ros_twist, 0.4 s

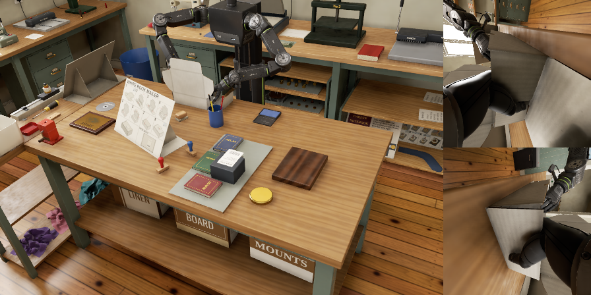R 523 -72 26, 65 8 -75, -17 98 -4, 6, tips 9 23 104, 17 42 103, 3 41 104, -11 48 101, -23 44 92. L 499 149 24, 66 2 -75, -10 99 -6, 1, tips 12 -28 105, 18 -41 105, 4 -43 104, -11 -41 102, -23 -41 91. Base. Camera 2039 1519 1155, -62 -53 -58, -61 79 -7

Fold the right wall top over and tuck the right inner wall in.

right_twist: {linear: {x: 0.000, y: 0.000, z: 0.000}, angular: {x: 0.00, y: 0.00, z: 0.00}}
right_gripper: {position: 0.000}
right_thumb: {thumb_x: -0.001, thumb_y: 0.002, thumb_z: -0.002}
right_index: {index_x: 0.000, index_y: 0.000, index_z: 0.000}
right_middle: {middle_x: 0.002, middle_y: 0.003, middle_z: 0.001}
right_ring: {ring_x: 0.000, ring_y: 0.000, ring_z: 0.000}
right_little: {little_x: 0.000, little_y: -0.002, little_z: 0.000}
left_twist: {linear: {x: 0.000, y: 0.001, z: 0.000}, angular: {x: 0.00, y: 0.00, z: 0.00}}
left_gripper: {position: 0.022}
left_thumb: {thumb_x: 0.002, thumb_y: 0.029, thumb_z: -0.001}
left_index: {index_x: 0.002, index_y: -0.047, index_z: -0.002}
left_middle: {middle_x: 0.000, middle_y: -0.032, middle_z: 0.003}
left_ring: {ring_x: 0.000, ring_y: -0.041, ring_z: 0.000}
left_little: {little_x: 0.002, little_y: -0.036, little_z: 0.000}
cmd_vel: {linear: {x: 0.000, y: 0.000}, angular: {z: 0.000}}
